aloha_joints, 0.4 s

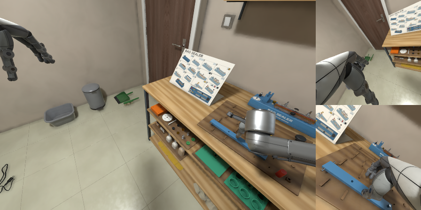R joints 39 77 -61 135 29 -92 116, 546 -383 65, 10 -1 -99, 71 -70 8, 42, tips 14 22 134, 25 80 136, 6 80 136, -11 44 71. L joints 48 111 -12 130 102 -77 48, 473 399 413, 0 0 -100, -100 0 0, 104, tips 9 10 133, 25 -112 135, 6 -113 135, -11 -113 131. Torso joints 658. Base. Camera 139 5 566, 76 5 -65, 6 -100 0
[0.833, 1.945, -0.211, 2.271, 1.786, -1.341, 0.840, 1.00, 0.009, 0.010, 0.133, 0.025, -0.112, 0.135, 0.006, -0.113, 0.135, -0.011, -0.113, 0.131, 0.688, 1.352, -1.066, 2.356, 0.501, -1.610, 2.024, 0.40, 0.014, 0.022, 0.134, 0.025, 0.080, 0.136, 0.006, 0.080, 0.136, -0.011, 0.044, 0.071, 0.658, 0.000, 0.000, 0.000]

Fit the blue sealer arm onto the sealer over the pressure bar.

[0.832, 1.947, -0.211, 2.271, 1.787, -1.339, 0.839, 1.00, 0.009, 0.010, 0.133, 0.025, -0.112, 0.135, 0.006, -0.113, 0.135, -0.011, -0.113, 0.131, 0.696, 1.307, -1.074, 2.349, 0.507, -1.674, 2.057, 0.40, 0.014, 0.022, 0.134, 0.025, 0.080, 0.136, 0.006, 0.080, 0.136, -0.011, 0.044, 0.071, 0.658, 0.000, 0.000, 0.000]
